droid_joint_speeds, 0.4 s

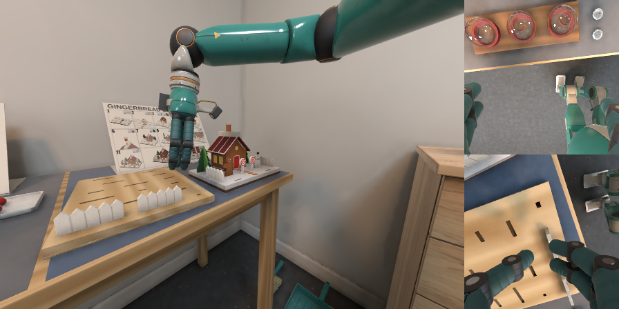R joints 120 69 -83 106 -74 77 74, 501 -140 99, -3 16 -99, -98 20 6, 16, tips 0 -17 146, 12 16 146, -12 16 146. L joints 128 104 -59 120 -55 113 -35, 355 323 296, 0 0 -100, 0 -100 0, 126, tips 0 75 145, 12 -74 147, -12 -74 147. Torso joints 353. Base. Head -34 10. Camera 168 -52 171, 81 -55 -18, -56 -83 0

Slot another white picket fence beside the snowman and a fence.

[-0.06, -0.10, -0.05, 0.04, -0.01, -0.12, -0.44, 0.87, 0.000, 0.000, 0.000, 0.000, 0.000, 0.000, 0.000, 0.000, 0.000, 0.00, 0.00, 0.00, 0.00, 0.00, 0.00, 0.00, 0.00, 0.000, 0.000, 0.000, 0.000, 0.000, 0.000, 0.000, 0.000, 0.000, -0.001, 0.000, 0.000, 0.000, 0.00, 0.00]
